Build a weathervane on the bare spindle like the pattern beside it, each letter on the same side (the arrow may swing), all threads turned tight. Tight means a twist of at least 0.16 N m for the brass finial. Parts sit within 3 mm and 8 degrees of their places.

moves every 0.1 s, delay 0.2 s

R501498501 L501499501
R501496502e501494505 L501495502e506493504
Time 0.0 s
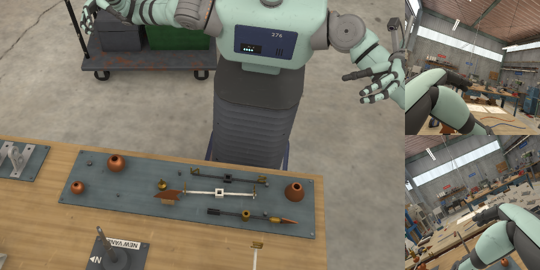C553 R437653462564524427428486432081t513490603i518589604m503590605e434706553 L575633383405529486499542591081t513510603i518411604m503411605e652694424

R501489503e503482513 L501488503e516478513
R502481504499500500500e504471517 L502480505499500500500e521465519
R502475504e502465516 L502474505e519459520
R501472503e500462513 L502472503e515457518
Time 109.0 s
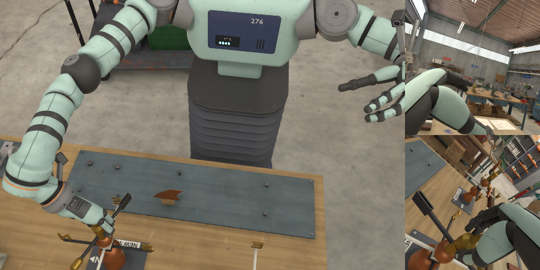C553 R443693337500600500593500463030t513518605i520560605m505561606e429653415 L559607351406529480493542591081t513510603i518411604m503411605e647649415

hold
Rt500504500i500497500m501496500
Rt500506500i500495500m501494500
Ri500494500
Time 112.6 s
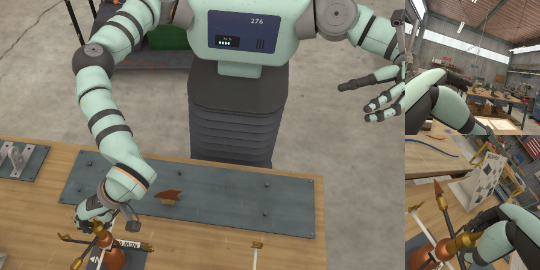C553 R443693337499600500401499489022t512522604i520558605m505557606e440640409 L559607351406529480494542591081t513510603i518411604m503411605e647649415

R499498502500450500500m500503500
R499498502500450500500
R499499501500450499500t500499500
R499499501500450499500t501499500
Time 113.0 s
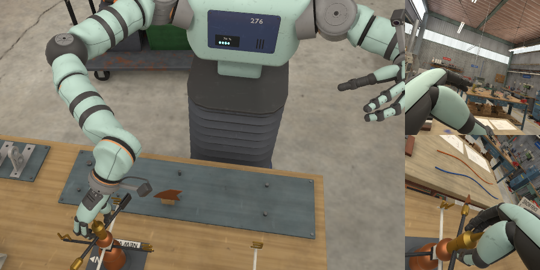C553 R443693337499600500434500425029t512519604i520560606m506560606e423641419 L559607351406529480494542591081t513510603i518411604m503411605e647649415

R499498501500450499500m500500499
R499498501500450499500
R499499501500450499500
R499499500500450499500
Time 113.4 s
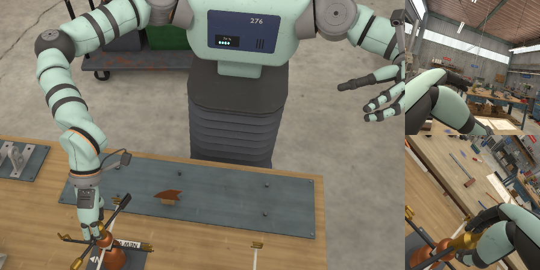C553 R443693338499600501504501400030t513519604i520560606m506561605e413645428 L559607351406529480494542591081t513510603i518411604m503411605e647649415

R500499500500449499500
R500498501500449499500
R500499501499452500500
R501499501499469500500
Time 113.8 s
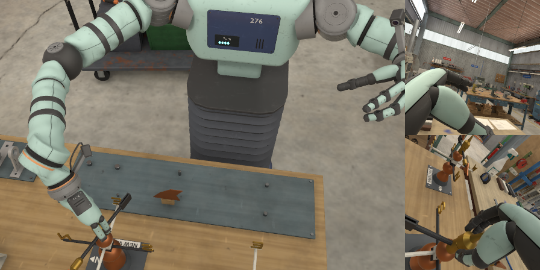C553 R442693337500600501572501431030t513519604i520560606m506561605e416653425 L559607351406529480494542591081t513510603i518411604m503411605e647649415

R502498502500488500500
hold
hold
hold
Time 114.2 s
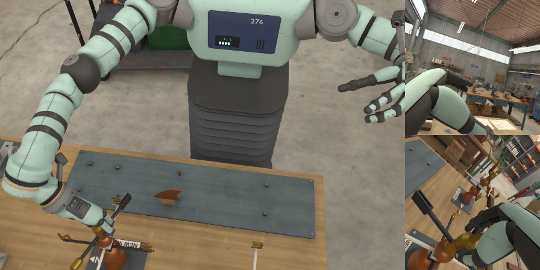C553 R443693337501600500593499463030t513518604i520560606m506561605e428653415 L559607351406529480493542591081t513510603i518411604m503411605e647649415

R500499502
Rt500504500i500494500m500496500
hold
Rt500504500i500494499m500496500
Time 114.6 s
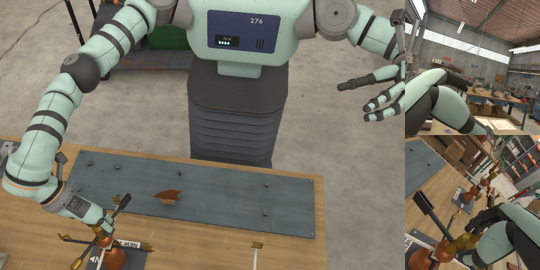C553 R442693337500600500593500462030t513519604i520560606m506561605e429653415 L559607351406529480494542591081t513510603i518411604m503411605e647649415

Rt500499500i500494499m500496500
Ri500495500m500496500
Ri499501500m500496500
Rm500498500
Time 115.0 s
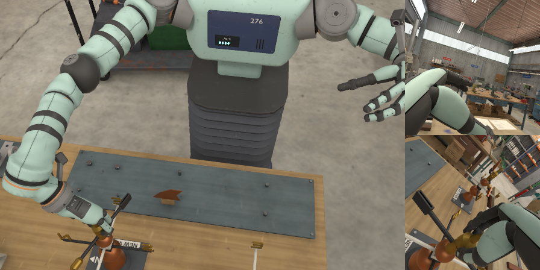C553 R442693337500600500593500462022t513521604i521553605m505556605e428653415 L559607351406529480494542591081t513510603i518411604m503411605e647649415

Rt500505499i499497499
Rt501509499i499494499m500497499
Rt501510498m500497498
R499498502500510500500t501510498i499494499m500496498
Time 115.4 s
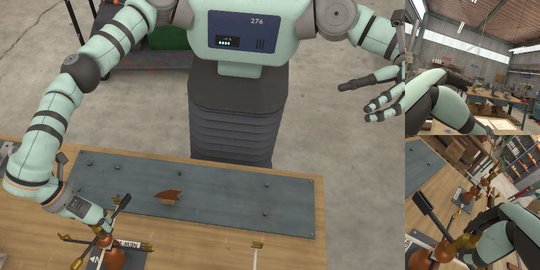C553 R443693337500600500593500462021t513521604i520553605m506554605e429653415 L559607351406529480493542591081t513510603i518411604m503411605e647649415

R499499502500530501500i499494498m499495498
R499499502500545500500t501511497i499493498m499494498e462496531
R499499502499551500500t501513496i499492497
R499499502499552500500t501514496m500493497
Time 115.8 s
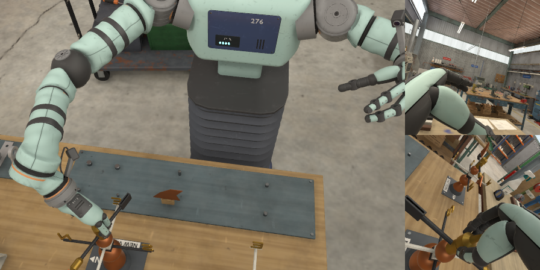C553 R443693337499600501577501437019t513522604i520553605m505554605e422654421 L559607351406529480494542591081t513510603i518411604m503411605e647649415

R500499502499552499500i499491497
R500499502499552499500
R500499502500553500500
R500498502500553500500
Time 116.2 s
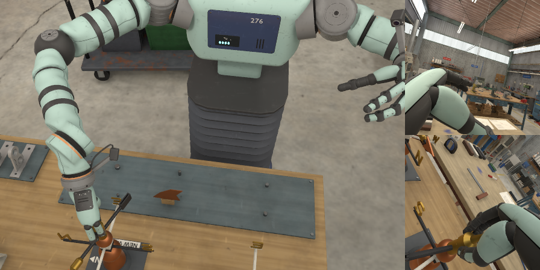C553 R443693337500600501510501401018t512524604i521552605m505555605e412646429 L559607351406529480494542591081t513510603i518411604m503411605e647649415

R500498502499553501500
R500498503499554501500
R500499503500553501500
R500499502500553501500e546493471
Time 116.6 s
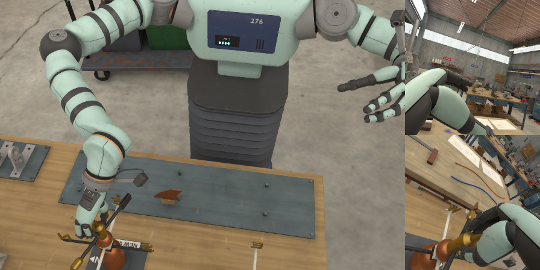C553 R443693337501600500435500424018t512524604i521553605m506555605e419641422 L559607351406529480494542591081t513510603i518411604m503411605e647649415

R500498503500553501500
R500498503500545501500
R501498503500524501500
R501498503500507500500
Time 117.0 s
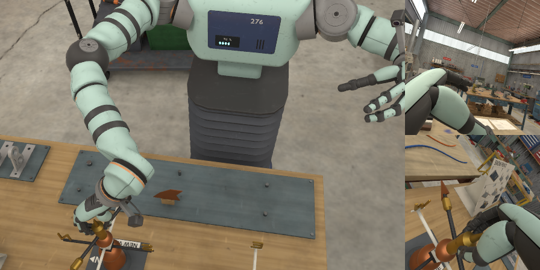C553 R442693337500600500400500492018t513524604i521553605m506555605e437638411 L559607351406529480493542591081t513510603i518411604m503411605e647649415

hold
Rt502512497
Rt501508498i498494498m500495498
R501498503500498500500t500501500i500499500m500499500
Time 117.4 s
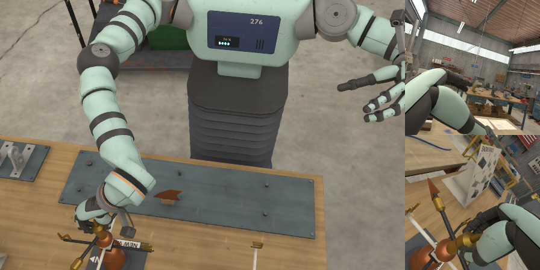C553 R442693337500600500400500505018t513524604i521553605m506555605e443639408 L559607351406529480494542591081t513510603i518411604m503411605e647649416

R501498503500496500500t499499500i500501500m500501500
R500498502500492500500t499498500i500501500m500501500
R500499502500483500500t499498500i500502500m500502500
R500499502500468500500t500498500i500502500m500503500
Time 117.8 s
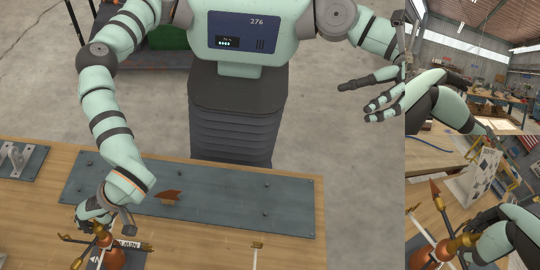C553 R442693337500600500400500500021t513522604i521555606m506556605e442638408 L559607351406529480494542591081t513510603i518411604m503411605e647649415

R500499502500455500500t500497500i500503500m500504500
R499498502500450499500t500498500i500502499m500502500
R499498502500450499500
R499499501500450499500i500503500
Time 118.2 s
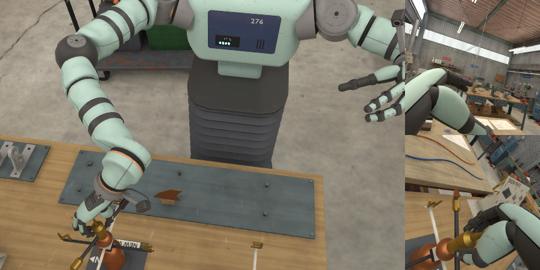C553 R443693337500600500414500449027t513520604i521558606m506560605e430638414 L559607351406529480494542591081t513510603i518411604m503411605e647649415

R499499501500450500500i499503500
R499499501500450500500t500499500i499502500m500501500
R500499501500450499500
R499498501500450498500
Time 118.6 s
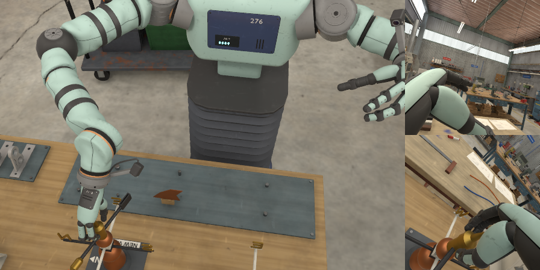C553 R443693338499600501473500404029t513519604i521561605m506560605e416642425 L559607351406529480494542591081t513510603i518411604m503411605e647649415

R499498500500450499500
R499499500500450499500
R500499500500450499500
R500499500500449499500
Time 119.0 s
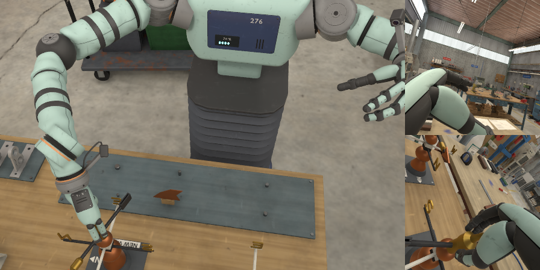C553 R442693337499600501547501412030t513518604i520561605m506561605e413648429 L559607351406529480494542591081t513510603i518411604m503411605e647649415

R501498501499457500500
R502499503499477500500
R501498503
hold
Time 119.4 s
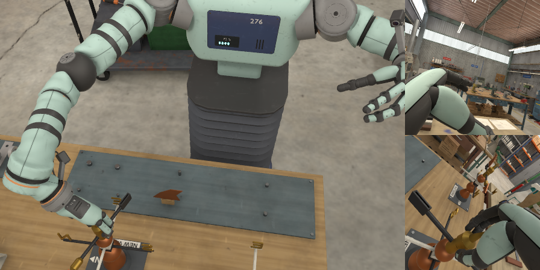C553 R442693337501600500592499460030t513518604i520561605m506561605e426653417 L559607351406529480493542591081t513510603i518411604m503411605e647649415

R500498503500500501500
R500499502
Rt500504500i500496500m499496500
Rm499495500
